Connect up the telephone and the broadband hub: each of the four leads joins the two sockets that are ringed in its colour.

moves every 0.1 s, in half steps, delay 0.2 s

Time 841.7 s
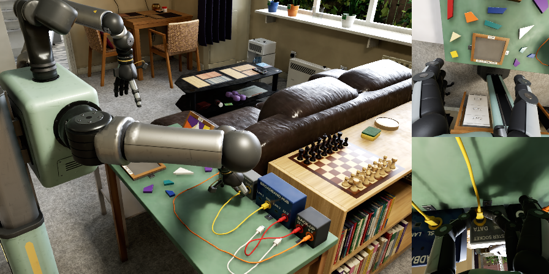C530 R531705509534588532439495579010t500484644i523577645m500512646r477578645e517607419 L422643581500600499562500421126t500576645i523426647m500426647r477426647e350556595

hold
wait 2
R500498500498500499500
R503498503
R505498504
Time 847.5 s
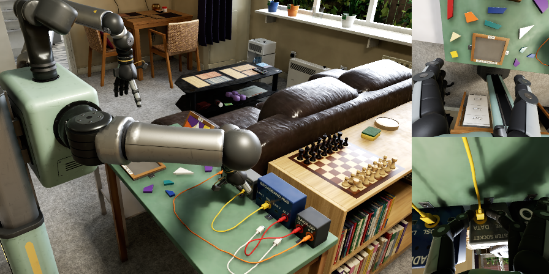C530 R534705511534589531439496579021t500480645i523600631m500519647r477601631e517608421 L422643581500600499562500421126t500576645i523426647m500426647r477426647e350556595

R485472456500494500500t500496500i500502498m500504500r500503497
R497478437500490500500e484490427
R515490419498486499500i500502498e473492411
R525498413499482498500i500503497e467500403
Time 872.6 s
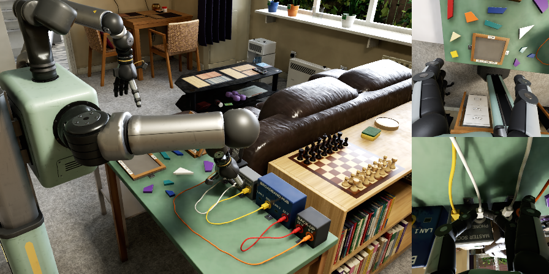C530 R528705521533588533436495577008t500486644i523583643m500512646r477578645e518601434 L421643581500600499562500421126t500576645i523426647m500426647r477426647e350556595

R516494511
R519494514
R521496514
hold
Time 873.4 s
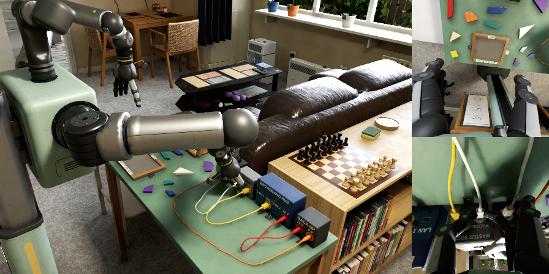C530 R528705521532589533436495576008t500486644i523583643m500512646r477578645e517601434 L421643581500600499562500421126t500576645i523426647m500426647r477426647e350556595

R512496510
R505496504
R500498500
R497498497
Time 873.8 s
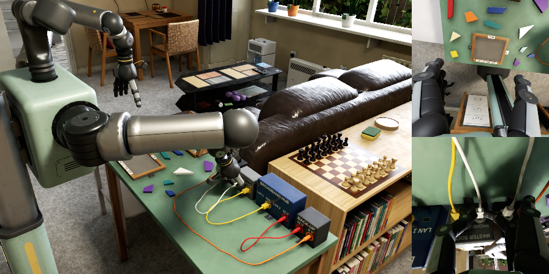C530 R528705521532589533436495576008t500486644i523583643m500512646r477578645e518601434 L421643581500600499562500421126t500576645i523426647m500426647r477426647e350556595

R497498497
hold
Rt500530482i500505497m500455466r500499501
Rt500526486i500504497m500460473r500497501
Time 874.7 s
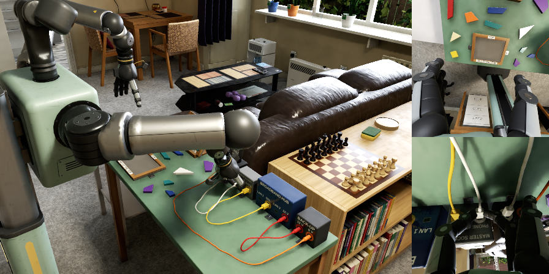C530 R528705521533588533436495577010t500485644i523584643m500512646r477575646e518601433 L421643582500600499562500421126t500576645i523426647m500426647r477426647e349556595

Rt500530483m500456468
Rt500533480m500453463
Rt500534478m500451460
Rt500518491i500500499m500471484
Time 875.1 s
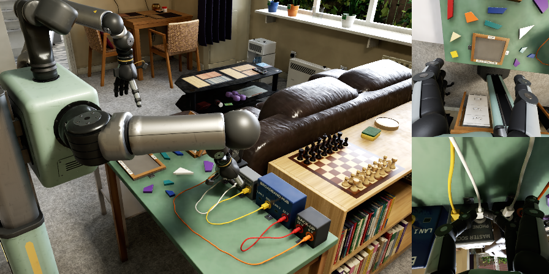C530 R528705521533588533436495577009t500485644i523587641m500512646r477577645e518601433 L422643582500600499562500421126t500576645i523426647m500426647r477426647e349556595

Rt500499500i500498501m500499500
Ri500499501m500500501
Rt500499500m500501500
hold
Rt500499500m500500499
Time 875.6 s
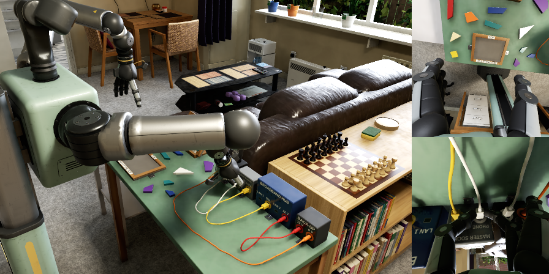C530 R528705520533588533436495577013t500484644i523587641m500514647r477577645e518601433 L421643581500600499562500421126t500576645i523426647m500426647r477426647e349556595

Rt500496500m500502499
Rt500495500m500503499
Rt500497500
Rt500499500i500505497m500503500r500508496
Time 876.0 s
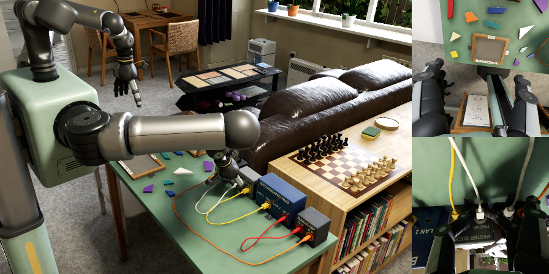C530 R528705520533588533436495577015t500482644i523587642m500515647r477577645e518601433 L422643581500600499562500421126t500576645i523426647m500426647r477426647e349556595

Ri500508494r500514493
Ri500510492r500514492
Ri500507495r500513491
Rr500513491
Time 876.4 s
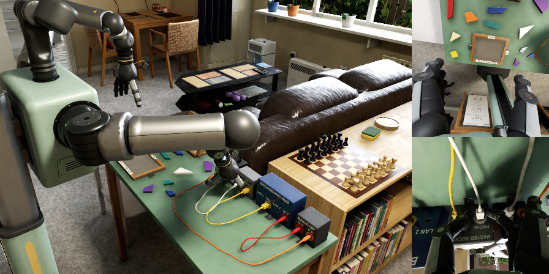C530 R528705520533588533436495577021t500480644i523589640m500518646r477580644e518601433 L421643581500600499562500421126t500576645i523426647m500426647r477426647e349556595

Ri500511491r500511492
Ri500508493
Ri500504496r500502498
R500498500i500503498r500502498
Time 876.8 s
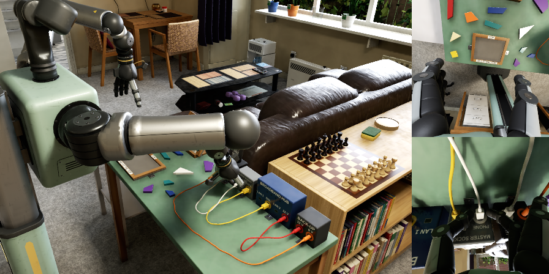C530 R528705520533588533436495577022t500480644i523597634m500519646r477600631e518601433 L422643581500600499562500421126t500576645i523426647m500426647r477426647e349556595

Rr500503497
hold
hold
R488480492
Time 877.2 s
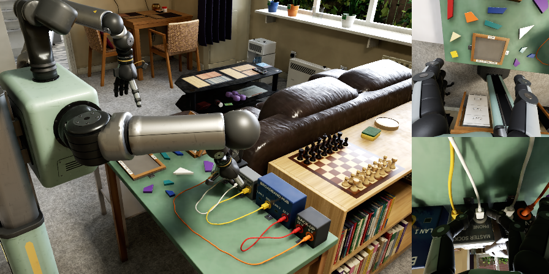C530 R528705520533588533436495577022t500480644i523602630m500519646r477600632e518601433 L422643581500600499562500421126t500576645i523426647m500426647r477426647e349556595

R478460483t500497500m500502500e498474491
R465446476t500494500m500506500
R453440468t500491500m500509500
R445432461t500489500m500511500
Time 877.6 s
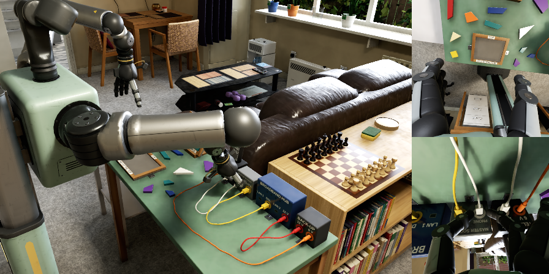C530 R525700518533588533436495577023t500479644i523602629m500520646r477600631e517599432 L422643582500600499562500421126t500576645i523426647m500426647r477426647e349556595

R439432458t500488500m500512500
R437432457t500487500m500512500e489456480
R441434460t500487500m500512500e487452486
R452446465t500490500m500509500
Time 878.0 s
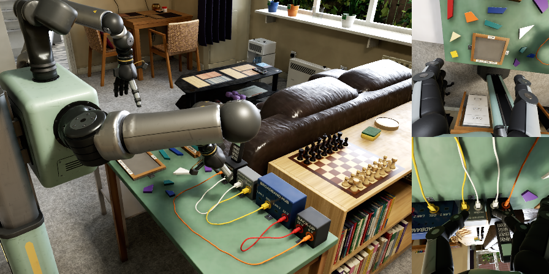C530 R514687511533588534436495577043t500469645i523602629m500530647r477600631e516591424 L421643581500600499562500421126t500576645i523426647m500426647r477426647e349556595

R465462476t500493500m500506500
R482480489
R493492496
R496498499
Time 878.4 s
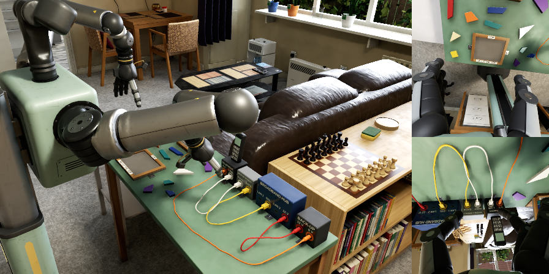C530 R504675503533588533436495577068t500457645i523602629m500542647r477600631e514583421 L421643581500600499562500421126t500576645i523426647m500426647r477426647e350556595

hold
hold
hold
hold
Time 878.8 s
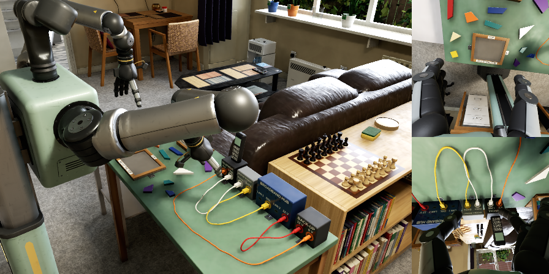C530 R503675503533588533436495577069t500456645i523602629m500543647r477600631e513582421 L422643582500600499562500421126t500576645i523426647m500426647r477426647e350556595

hold
hold
hold
hold
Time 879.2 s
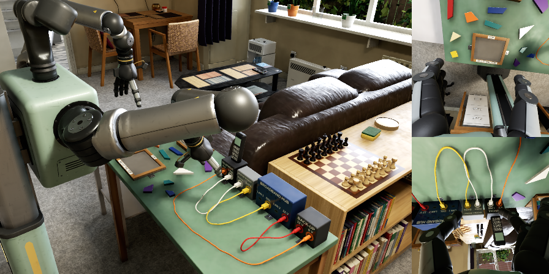C530 R503675503533588533436495577069t500456645i523602629m500543647r477600631e513582421 L422643581500600499562500421126t500576645i523426647m500426647r477426647e350556595

hold
hold
hold
hold
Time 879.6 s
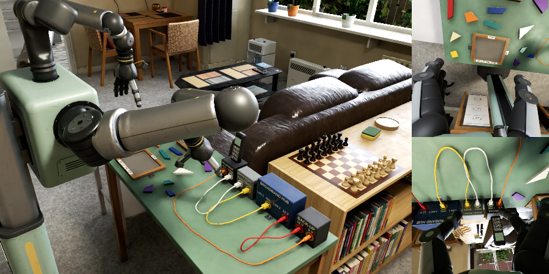C530 R503675503533588533436495577069t500456645i523602629m500543647r477600631e513582421 L422643581500600499562500421126t500576645i523426647m500426647r477426647e350556595

done
